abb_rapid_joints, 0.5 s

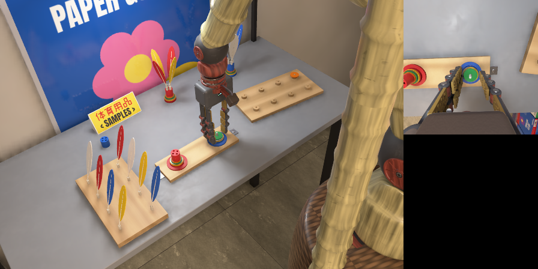R joints -18 20 39 91 0 29 1, 539 164 46, 0 0 -100, 29 -96 0, 40. Torso joints 285. Base. Camera -275 441 873, 69 -20 -70, -34 -94 -7
MoveAbsJ [-17.9,19.8,39.4,91.2,-0.1,29.3,1.0], vmax, fine, tool0;
g_MoveTo 39.5;
Set_torso [284.7];
Set_base [0.0,0.0,0.0];

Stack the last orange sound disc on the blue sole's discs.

MoveAbsJ [-15.8,17.0,37.1,91.7,-0.2,33.8,1.1], vmax, fine, tool0;
Set_base [0.0,0.1,0.0];
